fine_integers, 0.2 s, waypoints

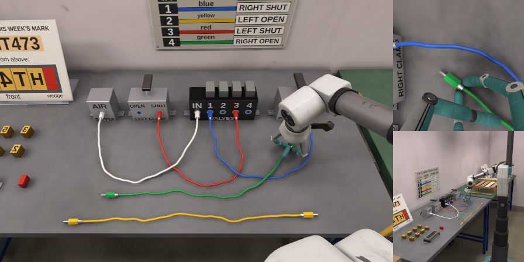R 523 -554 865, 28 -27 -92, -67 63 -39, 42, tips 0 53 154, 13 7 199, -13 7 199. Base. Camera 40 -193 1594, 62 -7 -78, -13 -99 -2
52330,-55353,86475,-11572,26957,-5467,4238,0,5323,15409,1278,737,19936,-1286,729,19936,0,0,0

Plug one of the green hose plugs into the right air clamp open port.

52428,-55479,86133,-11570,26954,-5481,4487,0,5332,15452,1407,857,19996,-1466,868,19970,-6,11,0
